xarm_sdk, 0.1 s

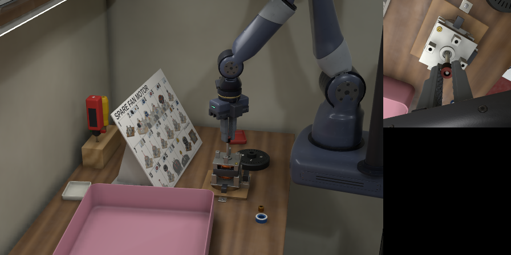R 361 112 168, 0 0 -100, -59 -81 0, 15. Base. Camera -75 1651 912, 31 -86 -41, -94 -34 0
arm.set_servo_cartesian([360.6, 111.7, 168.2, -179.7, 0.0, -36.4])
arm.set_gripper_position(117)
base.move(0.0, 0.0, 0.0)

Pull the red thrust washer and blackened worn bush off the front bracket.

arm.set_servo_cartesian([359.5, 108.1, 210.9, -179.8, 0.1, -36.4])
arm.set_gripper_position(0)
